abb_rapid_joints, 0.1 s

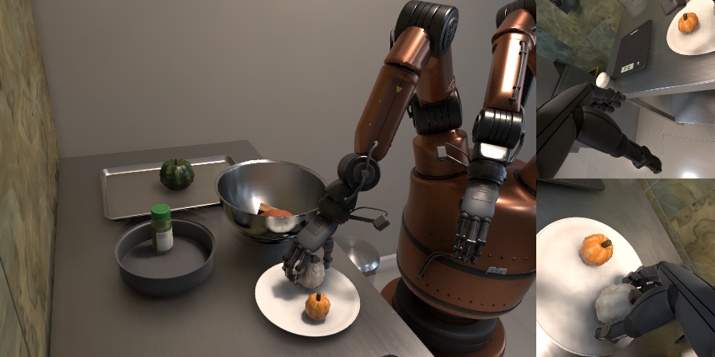R joints -10 41 -34 111 -127 10 142, 517 -325 41, -3 2 -100, 85 -52 -3, 67, tips 13 0 105, 18 79 106, 3 80 105, -10 80 102. L joints -88 59 -63 118 48 14 -2, 422 -77 140, 0 0 -100, -100 0 0, 81, tips 13 10 103, 18 -89 104, 3 -89 105, -11 -90 102. Torso joints 170. Camera 1158 -184 590, -82 -32 -47, -39 92 6
T_ROB_R: MoveAbsJ [-10.4,40.7,-33.8,110.8,-127.1,9.5,141.9], vmax, fine, tool0;
T_ROB_R: g_MoveTo 66.6;
T_ROB_R: Set_thumb [12.6,0.0,104.9];
T_ROB_R: Set_index [17.8,79.0,105.6];
T_ROB_R: Set_middle [3.0,79.5,105.3];
T_ROB_R: Set_ring [-10.3,79.8,102.1];
T_ROB_L: MoveAbsJ [-88.3,59.2,-62.6,118.5,47.7,13.7,-2.2], vmax, fine, tool0;
T_ROB_L: g_MoveTo 80.6;
T_ROB_L: Set_thumb [12.6,10.3,103.3];
T_ROB_L: Set_index [17.8,-89.0,104.3];
T_ROB_L: Set_middle [3.4,-89.5,105.3];
T_ROB_L: Set_ring [-10.6,-90.1,102.1];
Set_torso [170.3];

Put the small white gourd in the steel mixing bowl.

T_ROB_R: MoveAbsJ [-9.4,40.7,-32.7,110.9,-127.8,10.2,142.2], vmax, fine, tool0;
T_ROB_R: g_MoveTo 57.6;
T_ROB_R: Set_thumb [12.6,9.1,105.9];
T_ROB_R: Set_index [17.8,75.0,106.6];
T_ROB_R: Set_middle [3.0,76.5,105.3];
T_ROB_R: Set_ring [-10.4,79.9,102.2];
